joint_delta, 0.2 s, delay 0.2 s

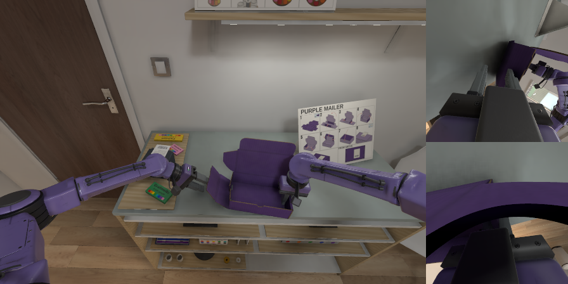R joints 105 26 49 82 -50 -71 60, 565 -169 841, 0 -1 -100, 7 -100 1, 13. L joints 62 63 99 100 -47 -46 41, 535 157 874, 23 -76 -61, 19 -58 79, 42. Torso joints 740. Base. Head 14 41. Camera 132 21 1465, 74 19 -65, 24 -97 0

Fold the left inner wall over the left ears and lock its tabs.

R501492498497500496506491 L508399536402597354435508 B500500500
